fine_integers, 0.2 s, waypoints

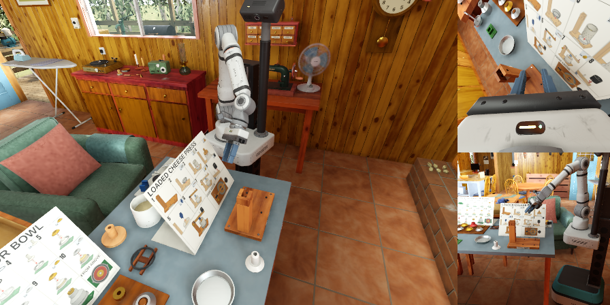R 442 330 248, 66 12 -74, -25 -90 -36, 32. Base. Camera 980 810 789, -61 -54 -58, -64 77 -4
44234,32955,24776,-26568,5340,-9645,3199,0,0,0

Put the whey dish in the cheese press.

48975,34815,22529,-26500,5767,-8972,1449,24,-6,-7
